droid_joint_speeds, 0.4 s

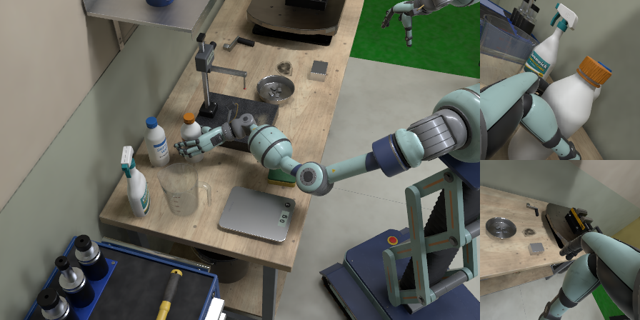R joints 119 19 -82 111 -96 97 -89, 454 18 380, 0 0 -100, 100 0 0, 96, tips 15 -12 123, 23 106 124, 6 106 125, -10 40 67. L joints 32 46 -18 65 -22 -66 157, 620 718 96, 78 49 -38, 53 -85 -2, 92, tips 15 10 124, 21 -100 126, 4 -95 125, -13 -99 122. Torso joints 479. Camera -519 1076 1362, 58 -28 -76, -46 -89 -2

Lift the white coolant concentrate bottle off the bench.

[0.00, 0.00, 0.00, 0.00, 0.00, 0.00, 0.00, 0.00, 0.000, 0.000, 0.000, 0.000, 0.000, 0.000, 0.000, 0.000, 0.000, 0.000, 0.000, 0.000, 0.00, 0.00, 0.00, 0.00, 0.00, 0.00, 0.00, 0.12, 0.001, -0.030, 0.006, 0.000, 0.020, 0.004, 0.001, 0.010, 0.000, 0.000, 0.008, 0.000, 0.000]
